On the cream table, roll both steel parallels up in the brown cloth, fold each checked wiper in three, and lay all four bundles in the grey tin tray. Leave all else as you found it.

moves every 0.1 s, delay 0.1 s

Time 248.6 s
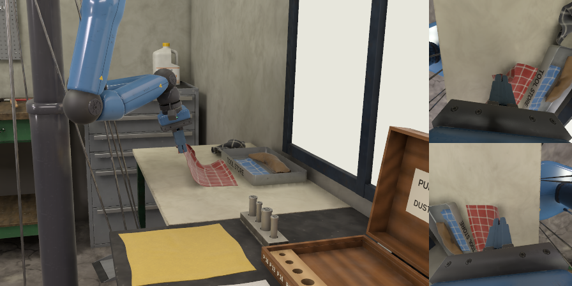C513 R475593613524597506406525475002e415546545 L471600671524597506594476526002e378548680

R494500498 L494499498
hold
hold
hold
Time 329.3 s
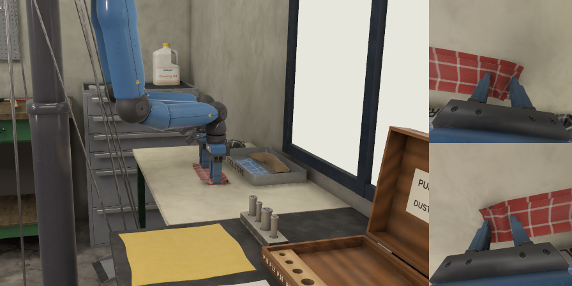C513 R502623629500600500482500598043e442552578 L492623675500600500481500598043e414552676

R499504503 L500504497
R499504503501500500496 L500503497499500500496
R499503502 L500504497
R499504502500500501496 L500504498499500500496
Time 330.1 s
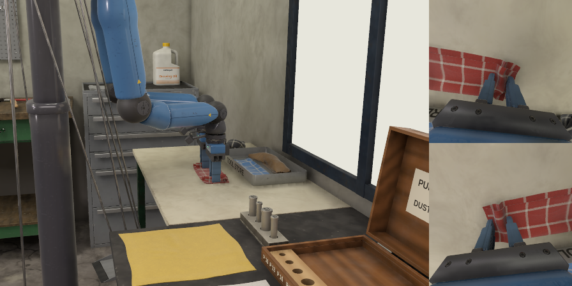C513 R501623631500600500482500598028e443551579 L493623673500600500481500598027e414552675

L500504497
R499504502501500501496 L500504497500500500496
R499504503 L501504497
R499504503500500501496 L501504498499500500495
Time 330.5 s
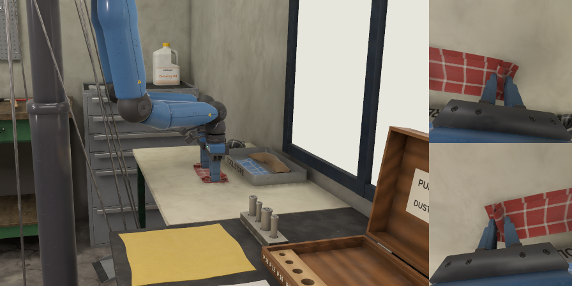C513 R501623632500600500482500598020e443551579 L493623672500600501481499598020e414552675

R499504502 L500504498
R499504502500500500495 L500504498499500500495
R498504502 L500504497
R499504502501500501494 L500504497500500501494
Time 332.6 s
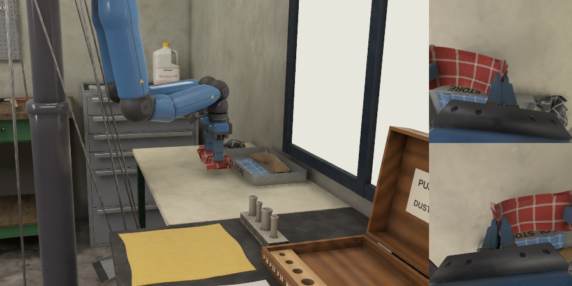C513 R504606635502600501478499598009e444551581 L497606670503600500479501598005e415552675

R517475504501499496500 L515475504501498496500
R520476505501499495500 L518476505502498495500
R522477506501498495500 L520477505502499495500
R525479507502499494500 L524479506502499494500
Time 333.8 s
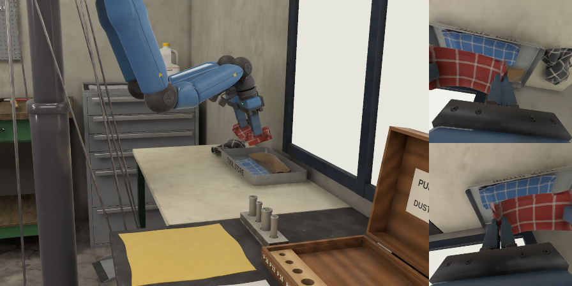C513 R540585644529595509473499596009e460546591 L530585678529595507474501597005e434548675

R528499509502500494500 L528499509502500493500
R526501509502500495500 L526501508502500494500
R524503508502500495500 L524503507501500496500
R520505506501500496500 L519505506501500497500
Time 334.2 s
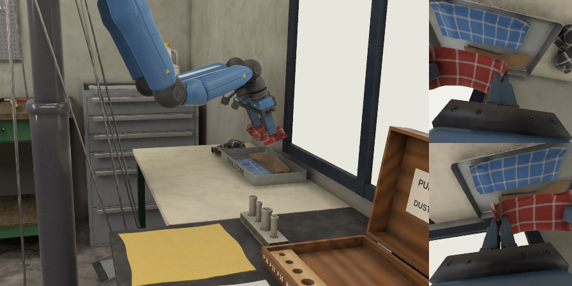C513 R552585648537592511473499596009e466543595 L543585682538592510474501597005e441545676

R515505504501500497500 L515505505501500497500
R508503502 L508503503
L502500501
hold
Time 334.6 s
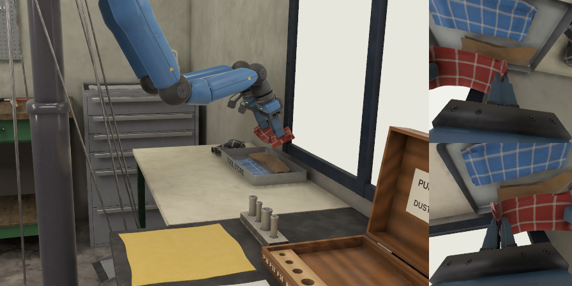C513 R558587649540591512473499596009e469541596 L549587683541591510474501597005e445543676

hold
hold
hold
R498503499499500502500 L497504498500499502500
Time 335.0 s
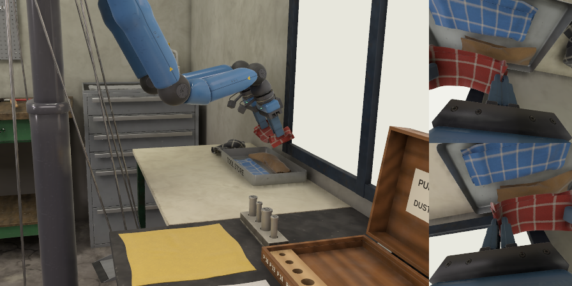C513 R558586649540591512473499596009e469541596 L549586683541591510474501597005e445543676

R494507497499500503500 L494507497499499504500
R492509495498500504500 L491509496498500505500
R490511494498501506500 L489510496498500506500
R489512495498501507500 L489512495498500506500
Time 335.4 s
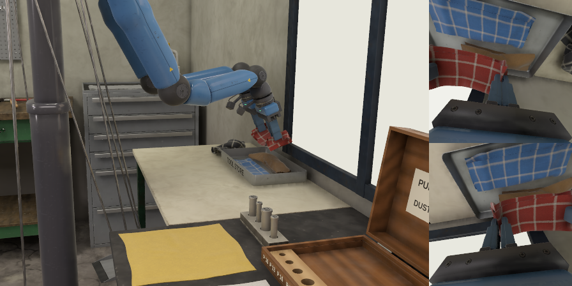C513 R555590648535593510473500596009e469541596 L546590682535593509474501597005e445543676

R489513495497500507500 L489513495498500507500
R489513495497500507500 L489514496498500507500
R489513496498500507500 L489514496498499507500
R490514496498500507500 L489513497498499507500
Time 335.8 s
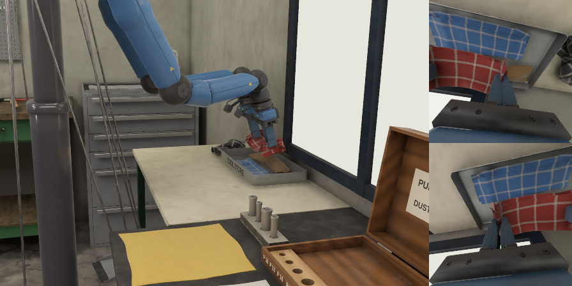C513 R550596646525597506474500596009e470541596 L541596680525597506474500596005e446543676

R490514496498500507500 L490513497498500507500
R490515497498500507500 L491515497498500507500
R490515497498500506500 L491515497498500507500
R491515497498500506500 L491515497498500507500
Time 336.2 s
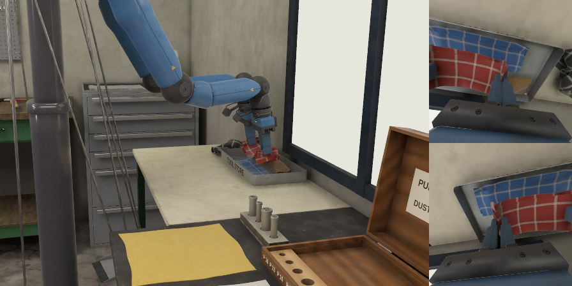C513 R546603644514599504474500596009e471540597 L536603679514599504473500596005e448542676

R492516497498500507500 L491516497498500506500
R492516498498500507500 L492516498498500506500
R492516498498500506500 L493515498498500506500
R494515499498500504500 L494515497499500505500
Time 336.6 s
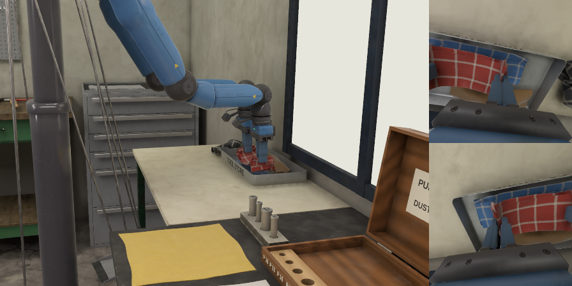C513 R542610644504600501474500596009e474538599 L533610678504600501473500596005e450540676

R496515500499500503500 L496516497499500503500
R497514502 L499514497
R499512503 L500512497
R499509501 L500509499
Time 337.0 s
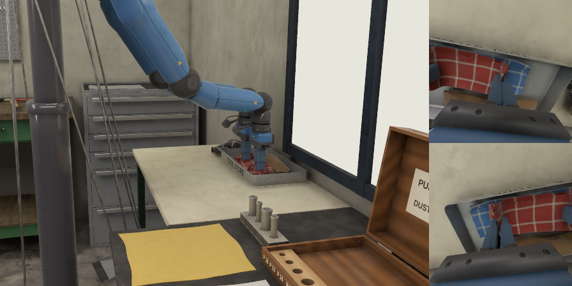C513 R540617644500600500474500596009e477536601 L531617677500600500473500596005e454539676

R500506498 L500506502
L500503502
R500501499
hold
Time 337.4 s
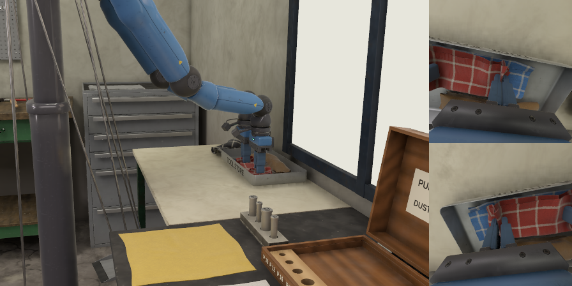C513 R540619644500600500474500596009e478535601 L531619677500600500474500596005e454538676

hold
R500500501 L500500499
R499499503 L501498498
R499498504 L501498497
R499498504 L501498497
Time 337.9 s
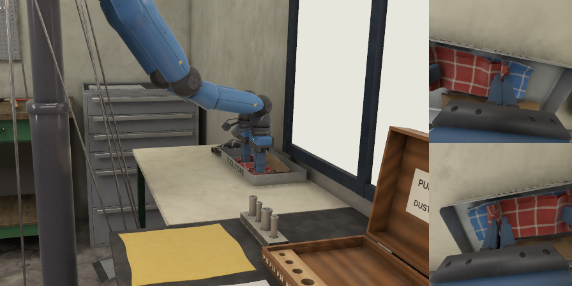C513 R540619644500600500474500596009e477535601 L531618677500600500473500596005e454538676

R499499504 L502499496
R498500505 L502500495
R498501505 L501500495
R499501503 L500501496
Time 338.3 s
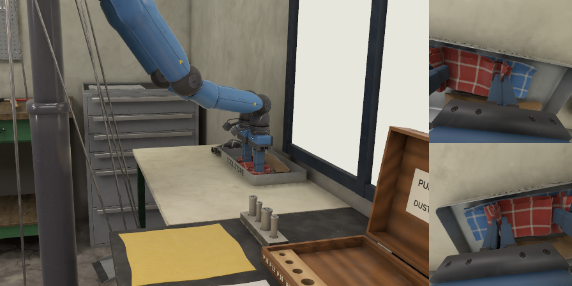C513 R540618646500600500474500596009e478535602 L532618675500600500474500596005e455538675

R499502502 L501502498
L501502499
R500501500
R500501500 L500501499
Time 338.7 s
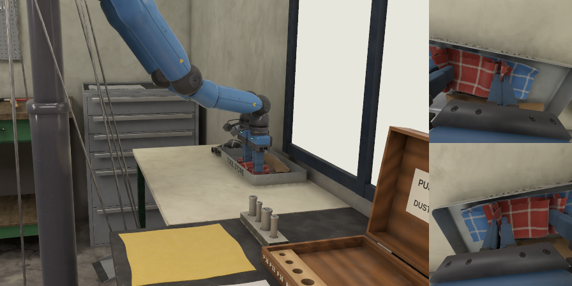C513 R539619647500600500474500596009e478534603 L532619674500600500473500596005e456537675

hold
L500501500
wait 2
R501500499 L500501501
R501500498 L500501502
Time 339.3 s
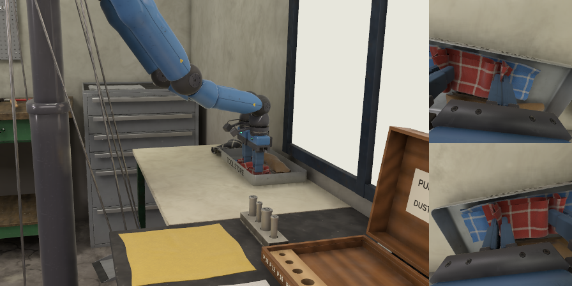C513 R539619647500600500474500596009e478534603 L532619674500600500473500596005e456537675

R501500497 L499500503
R501500496 L499500503
R501500496 L499500503
R501500496 L499500503
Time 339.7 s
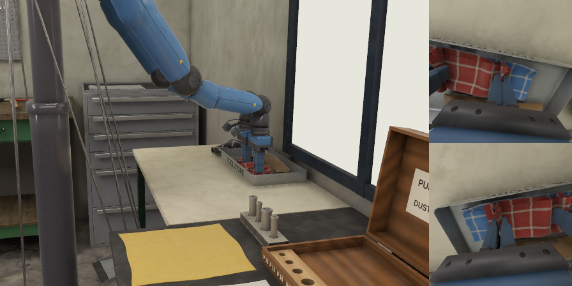C513 R540619646500600500474500596009e478535602 L532619675500600500474500596005e455537675

R501500496 L499500503
R501501497 L499501504
R501501497 L499501504
R502500497 L499500504
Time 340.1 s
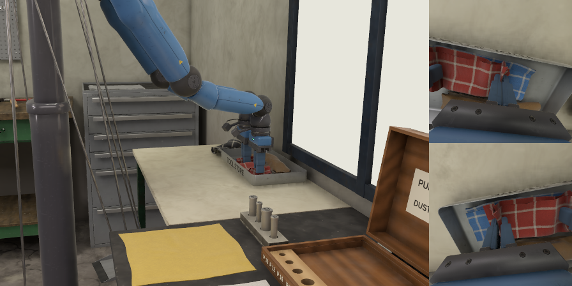C513 R540619644500600500474500596009e478535601 L532619676500600500474500596005e455538676

R501500497 L499500503
R501500498 L499500502
hold
L500500501
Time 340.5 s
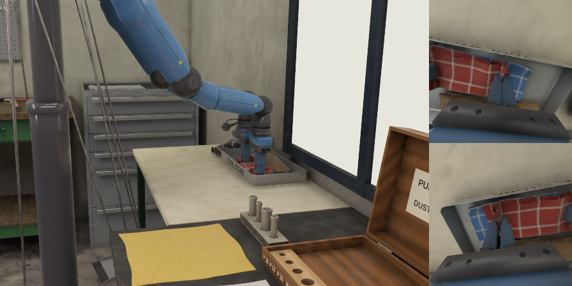C513 R541619643500600500474500596009e478535601 L531619678500600500474500596005e454538676

hold
hold
R500498500 L500496498
R499497500501501500500 L501492497
R499497500 L501490497
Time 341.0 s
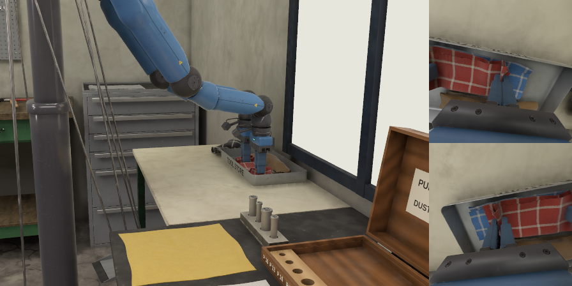C513 R541618643500600500474500596009e478536601 L531618677500600500473500596005e454538676

R499498501 L499489499
R497498507 L498488506
R495497513 L496489512
R495498516 L495493515
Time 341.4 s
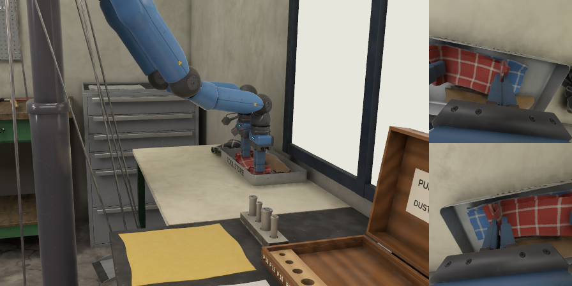C513 R540618645500600501474499597009e477536601 L531613679500600500474500596005e453539676

R495499518 L494496517
R494499518 L494498519
R493500519 L494500520
R495500517 L494501518
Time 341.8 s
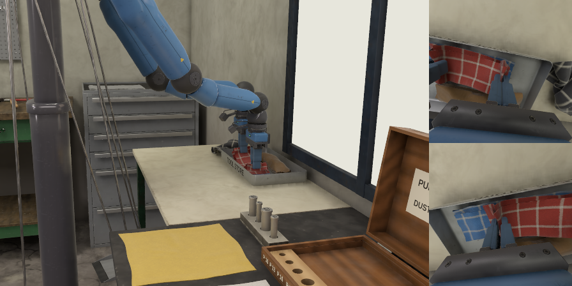C513 R538617653500600501474499597009e478533605 L529611687500600500474500596005e450540679

R496500513 L495502513
R498500505 L498506505500500500500
R500501497 L500510499499500499500
R502502493 L502512495498500499500
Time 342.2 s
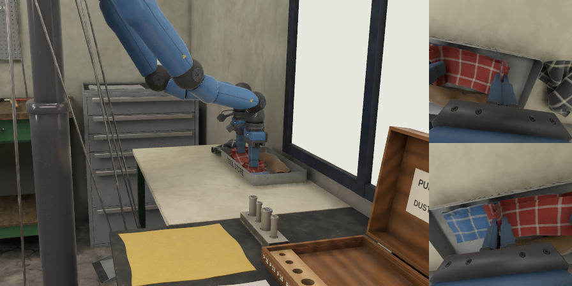C513 R537617658500600501474499597009e479531609 L527613691500600500474500596005e449541681

R502502491 L502512494
R502501492 L502510494499500500500
R502501495 L501507495
R501500498
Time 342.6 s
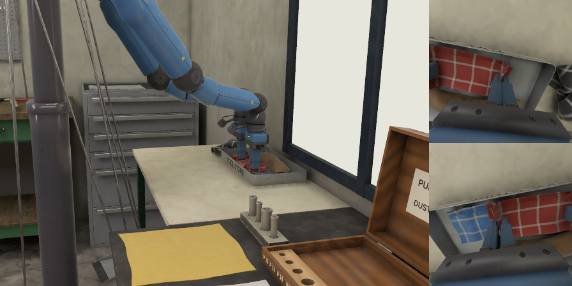C513 R537618654500600501474499597009e479532607 L528618689500600497474503596005e451540681

L500501499
hold
L500501500
hold
R500501501
R499501502 L500501500
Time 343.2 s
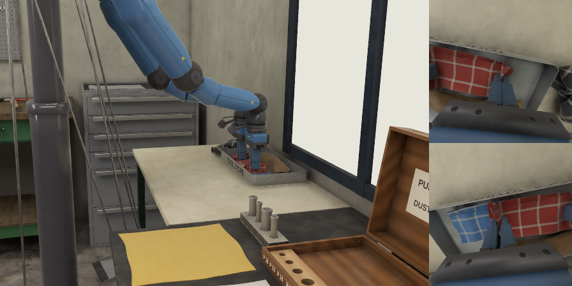C513 R538618654500600501474499597009e479532607 L528619688501600497474503596005e451540681

R499501503499499500500 L500502500
R499501504 L500502501499500499500
R499501504 L500502501
R499501503 L500502500500500500510
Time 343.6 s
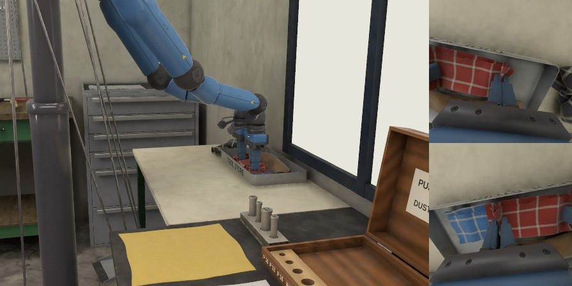C513 R537619655500600500474500596009e479531608 L528619688501600497474503596005e451540681

L500502500500500500509
R501500500 L501501500
hold
hold
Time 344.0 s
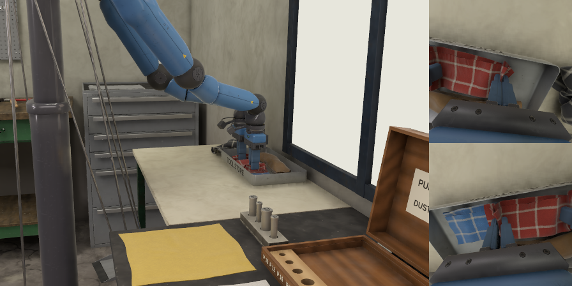C513 R537619656500600500473500596009e480530609 L528620688501600496474504596005e451540681

R500500500
hold
R500500499 L500500499
R500500498 L500500498
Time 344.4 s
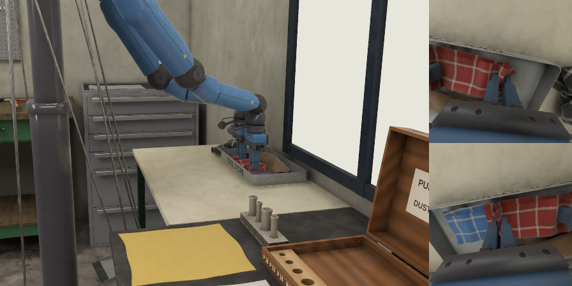C513 R537619656500600500474500596009e480530609 L528620688501600496474504596014e451540681

R500500498 L500500498
R501500498 L500500498500500500514
R501500497 L501500497
R501500496 L501500497
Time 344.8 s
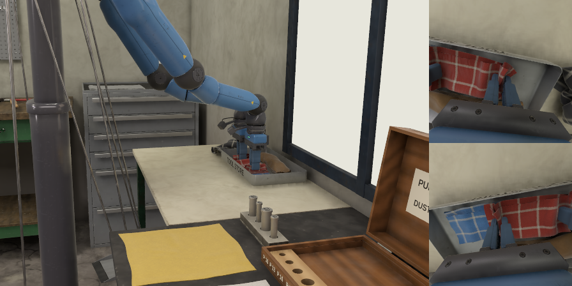C513 R538619655500600500474500596009e480531608 L529620688501600496474504596014e451540681

R501500495 L501500497
R501500495 L501500497
R501500495
R502500494 L500500498500500500514
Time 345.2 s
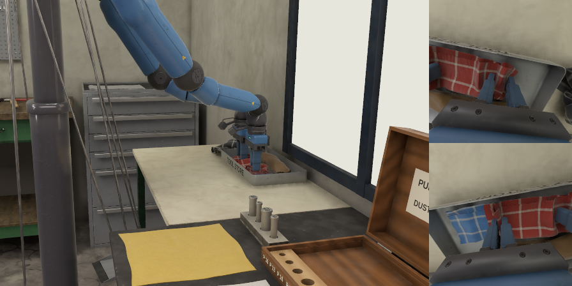C513 R538619653500600500473500596009e479532607 L529620686501600496474504596028e451540680

R502500494 L501500497
R502500494 L501500497
R502499494 L501500497
R501499494 L500500497
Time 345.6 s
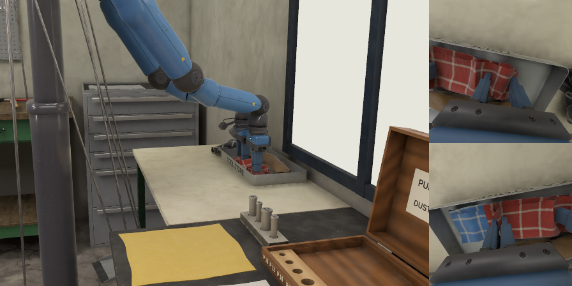C513 R539619650500600500474500596009e479533605 L529620685501600496474504596042e452539680

R501500494 L500499497
R502500495 L500500498500500500508
R502500495 L501500498
R502500494 L501500498
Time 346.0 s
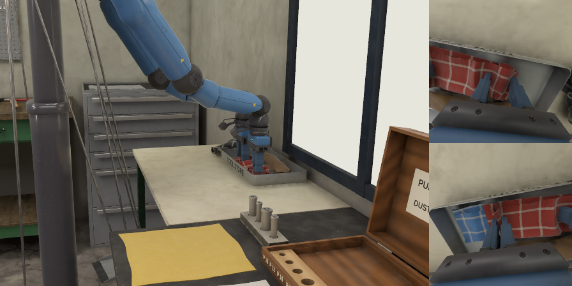C513 R539619648500600500474500596009e478534604 L529620684501600496474504596042e452539680

R502500493 L500500498
R501500494 L500500498
R501500495
R501499496 L500499499
